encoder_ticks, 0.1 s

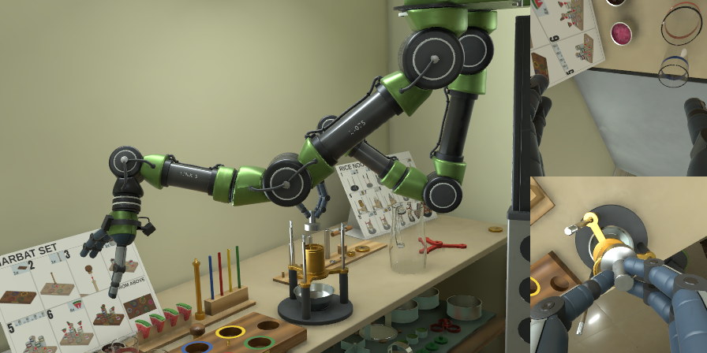R joints -16 4 123 17 -93 156, 475 -79 273, -2 -3 -100, -70 -71 4, 7, tips 0 -11 144, 12 13 146, -12 12 146. L joints 20 45 58 -27 -101 -46, 728 506 275, 47 14 -87, -80 49 -35, 126, tips 0 75 145, 12 -74 147, -12 -74 147. Torso joints 752. Base. Camera -213 1584 744, 44 -88 -20, -90 -43 -5
1869,2093,3450,2244,994,3828,7,0,-11,144,12,13,146,-12,12,146,2276,2562,2705,1737,894,1520,126,0,75,145,12,-74,147,-12,-74,147,752,0,0,2048

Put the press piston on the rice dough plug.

1805,2082,3434,2219,1027,3863,0,0,2,138,12,0,141,-12,1,141,2276,2562,2705,1737,894,1520,126,0,75,145,12,-74,147,-12,-74,147,752,0,0,2048
